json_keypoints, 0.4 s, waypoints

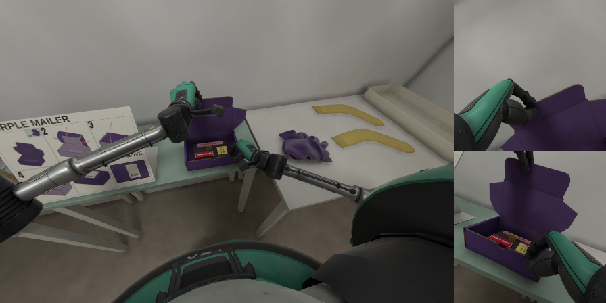R 448 -130 66, 30 40 -87, 94 1 33, 0, tips 16 42 123, 22 55 125, 7 52 125, -10 42 56, -22 42 51. L 570 -33 262, 61 -27 -75, -78 0 -63, 0, tips 16 -40 124, 25 -52 126, 9 -52 124, -10 -42 56, -22 -42 51. Base. Camera 95 -18 577, 59 -16 -79, -24 -97 1
{"right": {"points": [412.0, -178.0, 170.3, 438.5, -129.8, 63.2, 457.4, -129.7, 69.8], "thumb": [15.9, 41.8, 123.1], "index": [22.0, 55.4, 124.6], "middle": [7.0, 52.1, 125.0], "ring": [-9.6, 42.0, 56.0], "little": [-22.0, 42.0, 50.8]}, "left": {"points": [497.1, -1.1, 351.9, 562.0, -32.9, 255.6, 577.6, -33.0, 268.2], "thumb": [16.5, -40.0, 123.8], "index": [24.9, -52.2, 126.3], "middle": [8.6, -52.0, 124.0], "ring": [-10.4, -42.2, 55.8], "little": [-21.9, -41.6, 50.6]}, "base": [0.0, 0.0, 0.000]}

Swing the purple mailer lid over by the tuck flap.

{"right": {"points": [412.2, -178.1, 170.0, 438.7, -129.8, 63.0, 457.6, -129.7, 69.5], "thumb": [16.9, 69.8, 108.1], "index": [20.5, 40.4, 117.8], "middle": [4.2, 35.1, 114.9], "ring": [-10.6, 43.0, 56.0], "little": [-21.3, 41.1, 51.4]}, "left": {"points": [463.9, -0.3, 312.0, 553.5, -32.3, 238.3, 564.8, -32.4, 254.7], "thumb": [19.3, -71.8, 106.7], "index": [18.0, -31.5, 116.7], "middle": [4.4, -39.0, 115.9], "ring": [-10.2, -42.1, 55.8], "little": [-21.3, -41.2, 51.0]}, "base": [0.0, -0.1, 0.000]}
